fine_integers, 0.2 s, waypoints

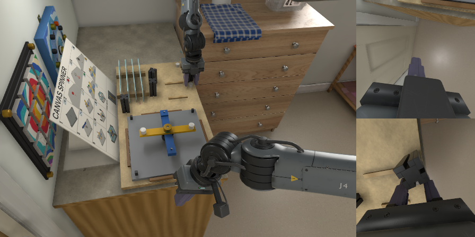R 117 -341 843, 0 0 -100, -100 0 0, 36. L 294 250 966, 38 0 -93, -93 0 -38, 0. Base. Camera 373 506 1572, -16 -65 -74, -98 19 4
11736,-34141,84289,22197,-22183,-20,3634,29380,25008,96616,-20070,20136,-3961,0,0,0,0

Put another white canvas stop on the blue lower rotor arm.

11737,-34141,83489,22200,-22180,-27,3634,29356,24999,96608,-20069,20138,-3965,0,-12,3,0
